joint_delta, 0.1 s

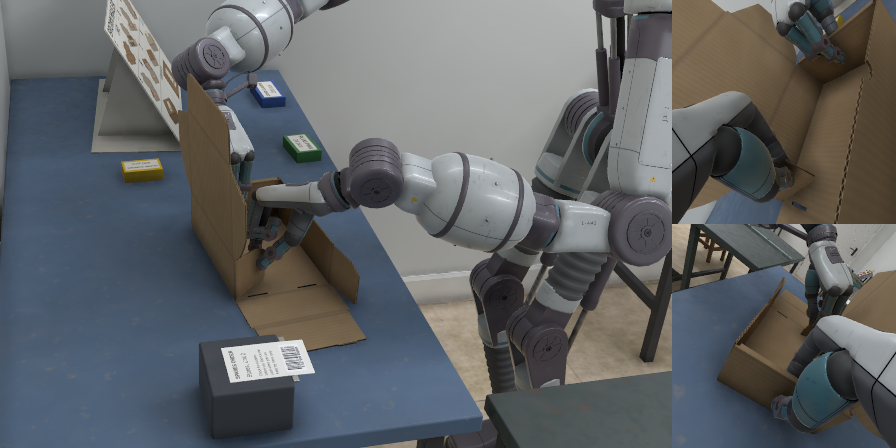R joints 68 29 -73 76 100 -59 -66, 685 6 48, -1 10 -99, -12 99 10, 0, tips 22 45 152, 24 71 154, 9 56 78. L joints 19 20 -6 105 36 -54 -40, 691 225 55, 41 6 -91, -69 67 -27, 0, tips 21 -50 152, 25 -65 155, 9 -56 78. Torso joints 542. Base. Camera 1015 1542 877, -28 -83 -49, -95 29 6

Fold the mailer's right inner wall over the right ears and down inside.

R498499502493507491491500t500506498i501495498m500500502 L496494499504488502507501t515473489i507531484m500500500 B500500500
